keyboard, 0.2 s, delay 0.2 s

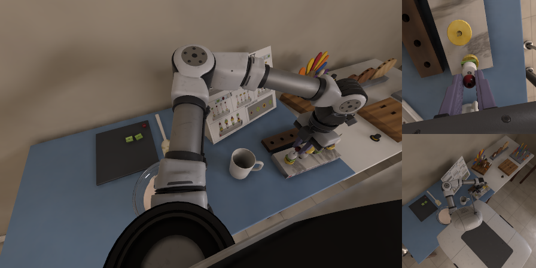R 339 475 311, 0 100 0, 34 1 -94, 19. Base. Head -22 52. Camera 606, 0 79 62, 100 0 0

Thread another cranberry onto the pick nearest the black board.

> f6 x2
